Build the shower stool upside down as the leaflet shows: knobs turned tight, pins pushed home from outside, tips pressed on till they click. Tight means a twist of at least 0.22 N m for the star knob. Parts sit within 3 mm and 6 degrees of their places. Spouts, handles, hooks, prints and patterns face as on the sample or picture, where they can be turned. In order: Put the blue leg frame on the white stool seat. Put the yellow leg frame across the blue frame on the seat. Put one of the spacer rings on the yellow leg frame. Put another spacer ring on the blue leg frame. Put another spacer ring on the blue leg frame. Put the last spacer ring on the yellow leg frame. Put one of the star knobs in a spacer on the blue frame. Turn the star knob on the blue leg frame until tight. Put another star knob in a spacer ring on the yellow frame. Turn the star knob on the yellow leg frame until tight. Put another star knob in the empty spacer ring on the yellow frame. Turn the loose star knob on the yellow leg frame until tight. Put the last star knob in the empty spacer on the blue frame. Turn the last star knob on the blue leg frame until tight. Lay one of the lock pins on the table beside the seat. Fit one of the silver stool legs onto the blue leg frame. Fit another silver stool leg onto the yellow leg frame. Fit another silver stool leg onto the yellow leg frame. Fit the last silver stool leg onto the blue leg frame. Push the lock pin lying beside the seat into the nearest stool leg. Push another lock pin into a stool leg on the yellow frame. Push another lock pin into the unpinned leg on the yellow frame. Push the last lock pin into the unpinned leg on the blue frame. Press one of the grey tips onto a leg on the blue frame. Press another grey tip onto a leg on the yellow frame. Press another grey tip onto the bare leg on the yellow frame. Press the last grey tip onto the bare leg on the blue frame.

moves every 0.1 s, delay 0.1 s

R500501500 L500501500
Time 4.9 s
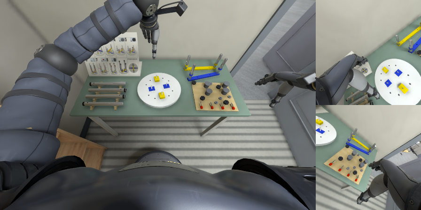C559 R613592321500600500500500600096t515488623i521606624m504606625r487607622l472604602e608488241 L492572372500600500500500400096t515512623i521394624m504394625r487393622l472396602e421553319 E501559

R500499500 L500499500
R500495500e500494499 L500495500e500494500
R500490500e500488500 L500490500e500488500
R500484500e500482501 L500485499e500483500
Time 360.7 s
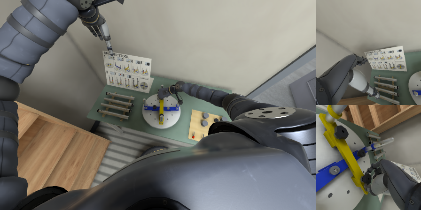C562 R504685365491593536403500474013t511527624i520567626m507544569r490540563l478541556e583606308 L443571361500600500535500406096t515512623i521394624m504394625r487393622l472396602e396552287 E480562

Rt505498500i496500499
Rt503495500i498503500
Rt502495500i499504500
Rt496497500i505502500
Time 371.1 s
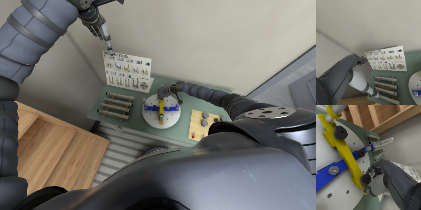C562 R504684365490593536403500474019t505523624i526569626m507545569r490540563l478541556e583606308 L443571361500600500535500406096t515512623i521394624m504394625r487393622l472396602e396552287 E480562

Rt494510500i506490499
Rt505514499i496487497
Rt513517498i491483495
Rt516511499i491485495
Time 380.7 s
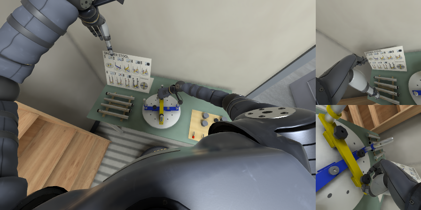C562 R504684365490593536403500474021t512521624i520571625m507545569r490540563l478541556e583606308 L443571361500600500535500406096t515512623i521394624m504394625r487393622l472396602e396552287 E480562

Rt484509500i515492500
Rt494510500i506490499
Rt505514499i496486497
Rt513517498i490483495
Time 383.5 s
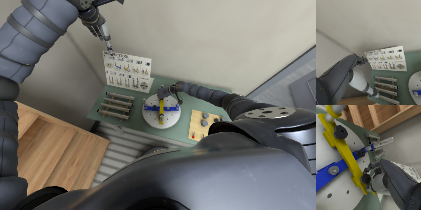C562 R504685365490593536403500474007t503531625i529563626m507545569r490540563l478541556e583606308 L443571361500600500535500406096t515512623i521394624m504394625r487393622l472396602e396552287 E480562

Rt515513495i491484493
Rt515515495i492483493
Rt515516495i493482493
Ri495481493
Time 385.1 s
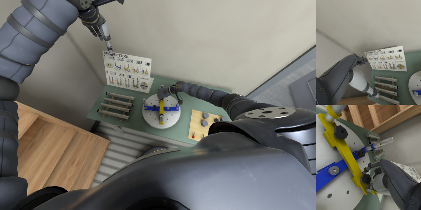C562 R504685365490593536403500474005t500533624i532561625m507545569r490540563l478541556e583606308 L443571361500600500535500406096t515512623i521394624m504394625r487393622l472396602e396552287 E480562

Ri491485495
Rt515511498i490485494
Rt515512496
Rt515513495i490484493
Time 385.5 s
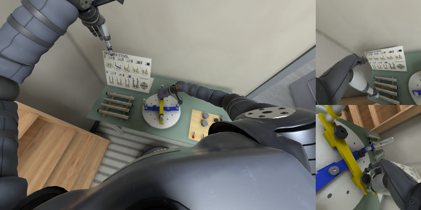C562 R504685365490593536403500474008t504531625i529563626m507545569r490540563l478541556e583606308 L443571361500600500535500406096t515512623i521394624m504394625r487393622l472396602e396552287 E480562

Rt515515495
Rt514516495i492483493
Rt514517494
Rt513518494
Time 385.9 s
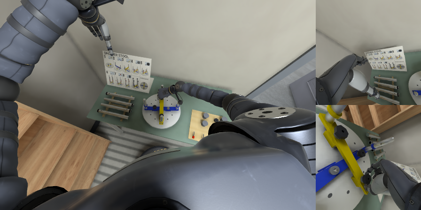C562 R504685365491593536403500474014t510527624i520567626m507545569r490540563l478541556e583606308 L443571361500600500535500406096t515512623i521394624m504394625r487393622l472396602e396552287 E480562

Rt506498500i496500499
Rt504495500i497502499
Rt503495500i498504499
Rt498497500i503503500
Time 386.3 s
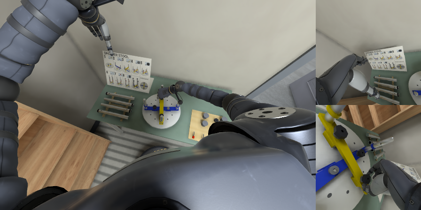C562 R504684365491593536403500474018t516523624i515569625m507545569r490540563l478541556e583606308 L443571361500600500535500406096t515512623i521394624m504394625r487393622l472396602e396552287 E480562

Rt489500500i510500500
Rt483505500i516495500
Rt483508500i516492500
Rt491510500i508491500
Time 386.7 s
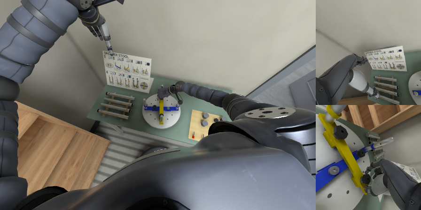C562 R504684365490593536403500474015t501525624i531567626m507545569r490540563l478541556e583606308 L443571361500600500535500406096t515512623i521394624m504394625r487393622l472396602e396552287 E480562

Rt503513500i498487498
Rt512517498i491483495
Rt514516498i490482494
Rt515510499i491485495
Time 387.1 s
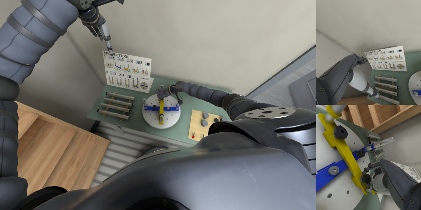C562 R504685365490593536403500474004t500534624i532561626m507545569r490540563l478541556e583606308 L443571361500600500535500406096t515512623i521394624m504394625r487393622l472396602e396552287 E480562

Rt515510498
Rt515511497i490485494
Rt515512496i490484493
Rt515514495i491484493
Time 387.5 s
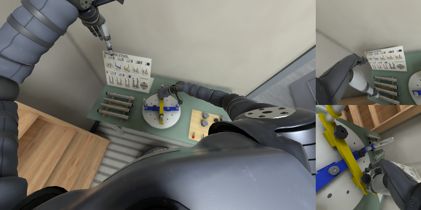C562 R504685365490593536403500474009t504530624i528564626m507545569r490540563l478541556e583606308 L443571361500600500535500406096t515512623i521394624m504394625r487393622l472396602e396552287 E480562

Rt515515495i492483493
Rt515517494
Ri496481493
Rt511519494
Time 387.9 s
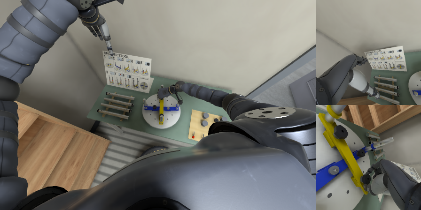C562 R504685366491593536403500474014t512527624i518568626m507545569r490540563l478541556e583606308 L443571361500600500535500406096t515512623i521394624m504394625r487393622l472396602e396552287 E480562

Rt505497500i497501499
Rt504494500i497504499
Rt501495500i499503499
Rt493498500i507501500
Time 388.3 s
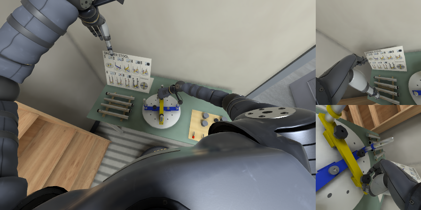C562 R504684365490593536403500474020t516522624i515570625m507545569r490540563l478541556e583606308 L443571361500600500535500406096t515512623i521394624m504394625r487393622l472396602e396552287 E480562

Rt485503500i514497500
Rt482507500i517493500
Rt488509500i512491500
Rt498511500i502489499
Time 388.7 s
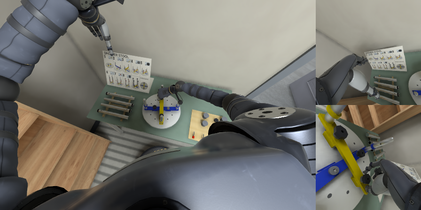C562 R504684365490593536403500474012t498527624i533565625m507545569r490540563l478541556e583606308 L443571361500600500535500406096t515512623i521394624m504394625r487393622l472396602e396552287 E480562

Rt509515499i493485496
Rt513517498i489482494
Rt515511499i491485495
Rt515510499
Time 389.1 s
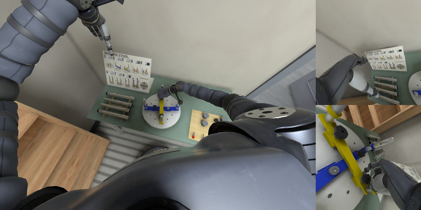C562 R504685365490593536403500474005t500533624i531562626m507545569r490540563l478541556e583606308 L443571361500600500535500406096t515512623i521394624m504394625r487393622l472396602e396552287 E480562

Rt515511498i491485494
Rt515512496
R500501500t515513495i490484493
Rt515515495
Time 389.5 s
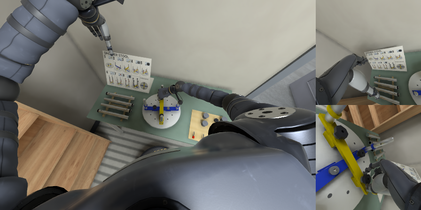C562 R504685365491593536403500474011t505529624i526565626m507545569r490540563l478541556e583606308 L443571361500600500535500406096t515512623i521394624m504394625r487393622l472396602e396552287 E480562

Rt515516495i493482493
Ri495481493
Rt512518494
Rt507498500i496500499
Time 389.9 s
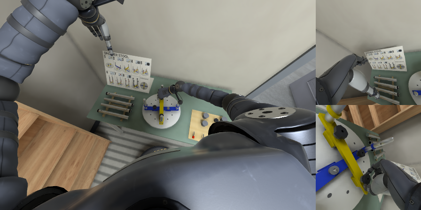C562 R504685366491593536403500474014t512527624i517567626m507545569r490540563l478541556e583606308 L443571361500600500535500406096t515512623i521394624m504394625r487393622l472396602e396552287 E480562

Rt505495500i497503500
Rt503495500i498504499
Rt496497500i504503500
Rt487501500i512499500
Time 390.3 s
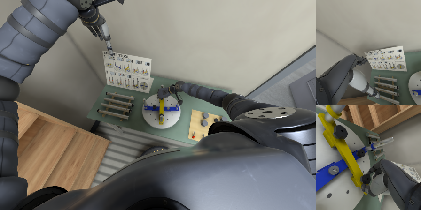C562 R504685365490593536403500474021t516522624i515571625m507545569r490540563l478541556e583606308 L443571361500600500535500406096t515512623i521394624m504394625r487393622l472396602e396552287 E480562

Rt482506500i517494500
Rt484509500i515492500
Rt494510500i506490499
Rt505514499i496486497
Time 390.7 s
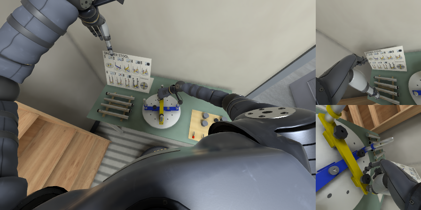C562 R504685365490593536403500474012t498528624i533565626m507545569r490540563l478541556e583606308 L443571361500600500535500406096t515512623i521394624m504394625r487393622l472396602e396552287 E480562

Rt513517498i490483495
Rt515511499
Rt515510499
Rt515510498i491485494
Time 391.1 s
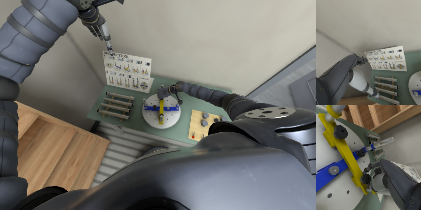C562 R504685365490593536403500474006t501532624i531562626m507545569r490540563l478541556e583606308 L443571361500600500535500406096t515512623i521394624m504394625r487393622l472396602e396552287 E480562

Rt514512497
Rt514513496i491484493
Rt514514495i491484493
Rt515515494
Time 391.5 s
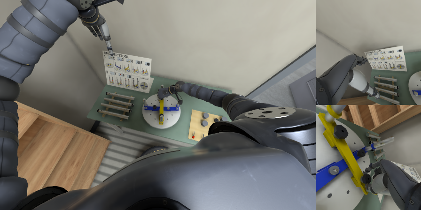C562 R504685365491593536403500474011t506529624i525566626m507545569r490540563l478541556e583606308 L443571361500600500535500406096t515512623i521394624m504394625r487393622l472396602e396552287 E480562

Ri493482493
Rt513518494
Rt506499500i495500499
Rt505496500i498502499
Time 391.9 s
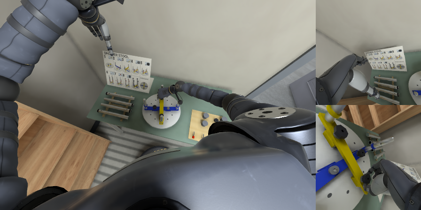C562 R504685366491593536403500474015t514526624i516568626m507545569r490540563l478541556e583606308 L443571361500600500535500406096t515512623i521394624m504394625r487393622l472396602e396552287 E480562

Rt504495500i499504500
Rt499496500i502503500
Rt491499500i509501500
Rt483504500i515496500
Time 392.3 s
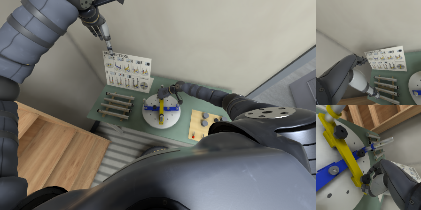C562 R504685365490593536403500474022t514521624i518571625m507545569r490540563l478541556e583606308 L443571361500600500535500406096t515512623i521394624m504394625r487393622l472396602e396552287 E480562

Rt482508500i516492500
Rt489510500i510491500
Rt501513500i500488498
Rt510516499i492484496
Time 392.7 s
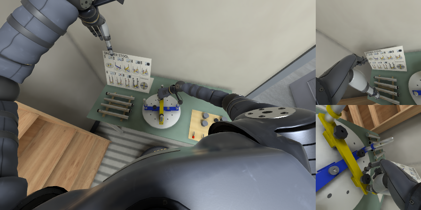C562 R504685365490593536403500474007t498531624i533562625m507545569r490540563l478541556e583606308 L443571361500600500535500406096t515512623i521394624m504394625r487393622l472396602e396552287 E480562

Rt514516498i490482494
Rt515510499i491485495
Rt515510498
Rt515511498i490485494
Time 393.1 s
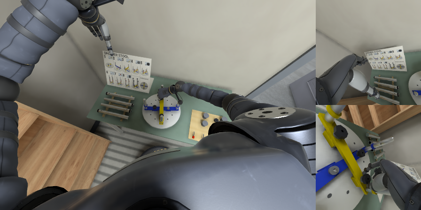C562 R504685365490593536403500474006t501532624i532562626m507545569r490540563l478541556e583606308 L443571361500600500535500406096t515512623i521394624m504394625r487393622l472396602e396552287 E480562

Rt515512496i490485493
Rt515513495i490484493
Rt516515495i492483493
Rt515516494i494482493
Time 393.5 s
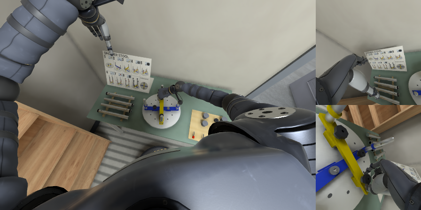C562 R504685365491593536403500474013t507528624i522567626m507545569r490540563l478541556e583606308 L443571361500600500535500406096t515512623i521394624m504394625r487393622l472396602e396552287 E480562

Rt513518494i495481493
Rt511519494
Rt506498500i497501499
Rt504495501i499504500
